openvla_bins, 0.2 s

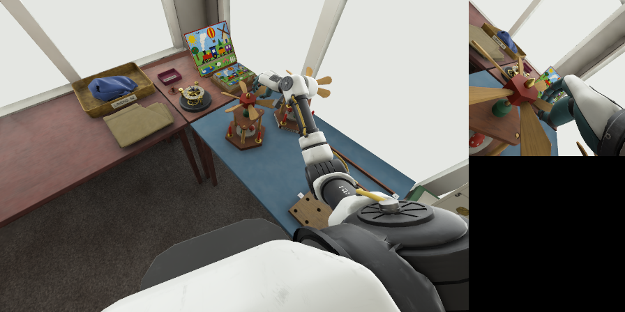R 105 -278 777, -26 10 96, -66 -75 -10, 21, tips 16 26 124, 23 61 125, 6 63 125, -10 43 56, -22 42 51. Base. Camera 732, 0 -55 -83

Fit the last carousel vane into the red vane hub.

127 127 128 128 125 125 14 128 128 128 128 128 128 128 128 128 128 128 128 128 128 128 128 128 128
